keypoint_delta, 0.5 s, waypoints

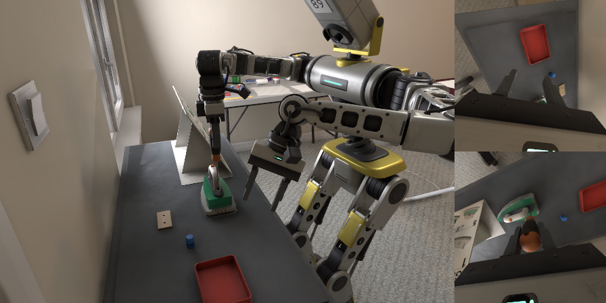R -46 328 761, 0 100 0, 13 0 -99, 33. L 57 383 548, -37 91 -18, -92 -32 24, 54. Base. Camera 574, -2 43 90, 100 4 0

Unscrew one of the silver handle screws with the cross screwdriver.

R497500501489500456512500543 L500500500495499501503502499 B500500500
